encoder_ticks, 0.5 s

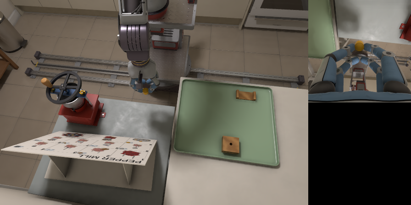R joints -8 26 117 0 38 90, 713 67 163, -1 0 -100, 13 -99 0, 17, tips 19 -17 147, 18 17 146, -18 9 144, -18 -9 144. Torso joints 492. Base. Camera 1119 217 832, -45 -14 -88, -17 98 -7
1958,2338,3377,2051,2481,3072,17,19,-17,147,18,17,146,-18,9,144,-18,-9,144,492,0,0,2048

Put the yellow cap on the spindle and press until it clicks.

2105,2295,3306,2041,2598,2898,2,19,-10,144,18,7,143,-18,7,143,-18,-7,143,492,0,0,2048
